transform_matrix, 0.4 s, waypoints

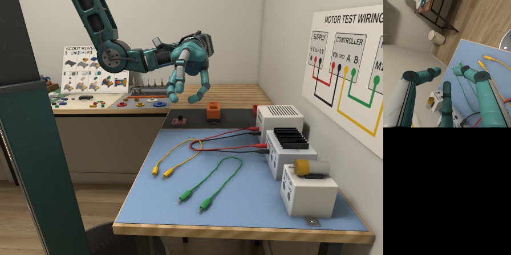R 154 -360 215, -67 -42 -62, 52 33 -79, 30, tips 0 -23 153, 20 12 153, -20 12 153. Base. Camera -211 -781 364, 63 68 -39, 72 -69 -3
matrix: -0.533 0.522 -0.666 0.154 0.846 0.327 -0.421 -0.360 -0.002 -0.788 -0.616 0.215; gripper: 0.030; thumb: 0.000 -0.023 0.153; index: 0.020 0.012 0.153; middle: -0.020 0.012 0.153
base: 0.000 0.000 0.000

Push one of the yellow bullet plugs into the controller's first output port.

matrix: -0.533 0.523 -0.665 0.154 0.846 0.327 -0.421 -0.360 -0.003 -0.787 -0.617 0.120; middle: -0.019 0.012 0.153
